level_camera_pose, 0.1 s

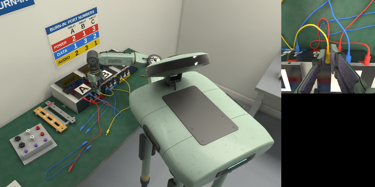R -267 1006 1137, 1 100 -1, -61 0 -79, 10. Base. Camera 1125, 1 67 74, 100 -1 0
R433751534501600499439500421010 B500500500

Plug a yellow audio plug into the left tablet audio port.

R432752535500600500439500421000
